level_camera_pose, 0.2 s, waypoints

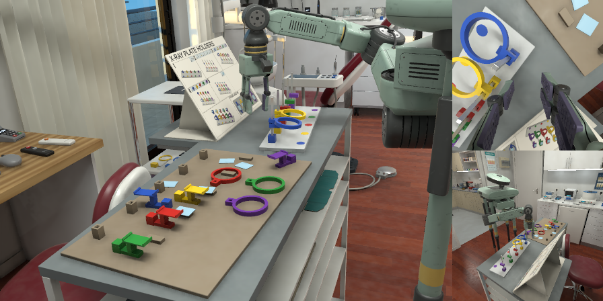R 64 350 1232, -3 100 -1, -94 -3 -33, 42. Base. Camera 468, -3 37 93, 100 7 0
R516587558497600499406497467042 B500500500

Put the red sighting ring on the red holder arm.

R511588555497600498420497440042
